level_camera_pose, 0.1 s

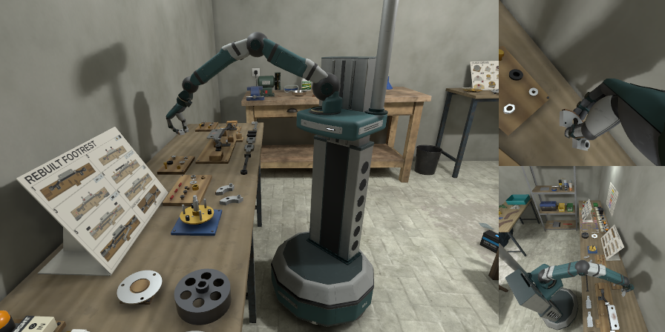R -368 378 1383, 12 99 12, -99 12 0, 22, tips 16 14 126, 21 51 124, 7 51 122. Base. Camera 508, -2 39 92, 100 4 0
R408595596512599512401512500022t500500500i500500500m500500500 B500500500

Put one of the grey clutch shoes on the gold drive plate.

R409591590511599512401512497006t500517498i499495498m498491495
